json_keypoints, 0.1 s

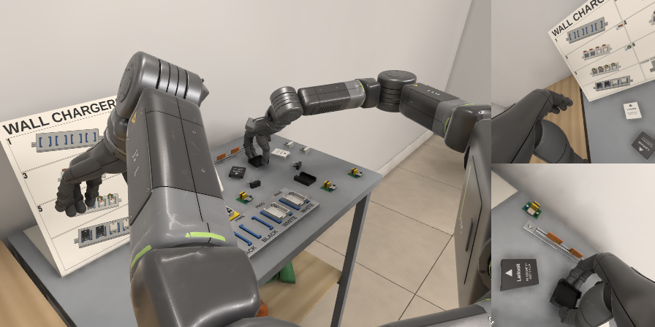R 586 -339 24, -5 -10 -99, 89 -46 0, 35, tips 15 20 124, 24 70 126, 7 70 125, -9 40 60, -21 39 54. L 568 238 209, 0 0 -100, -100 0 0, 96, tips 15 12 123, 21 -106 124, 4 -106 125, -13 -107 122, -28 -104 102. Base. Camera 232 551 525, 35 -80 -48, -91 -42 3
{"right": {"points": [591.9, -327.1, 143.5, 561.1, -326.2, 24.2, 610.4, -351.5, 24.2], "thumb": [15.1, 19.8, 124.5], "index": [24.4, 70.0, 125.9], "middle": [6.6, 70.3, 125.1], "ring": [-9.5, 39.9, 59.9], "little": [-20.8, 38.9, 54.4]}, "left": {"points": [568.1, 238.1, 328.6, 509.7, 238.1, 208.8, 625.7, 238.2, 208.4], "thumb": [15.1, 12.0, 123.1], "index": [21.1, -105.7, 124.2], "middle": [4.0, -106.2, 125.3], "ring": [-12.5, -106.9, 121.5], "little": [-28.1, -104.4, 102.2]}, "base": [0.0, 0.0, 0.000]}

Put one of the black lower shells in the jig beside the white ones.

{"right": {"points": [586.2, -313.6, 176.1, 562.9, -314.3, 56.7, 597.3, -335.5, 56.9], "thumb": [16.0, 31.9, 122.4], "index": [23.5, 63.0, 124.6], "middle": [6.3, 64.0, 123.3], "ring": [-9.5, 40.9, 56.9], "little": [-20.8, 39.9, 52.4]}, "left": {"points": [567.9, 237.9, 328.9, 509.6, 237.9, 209.0, 625.6, 238.0, 208.7]}}
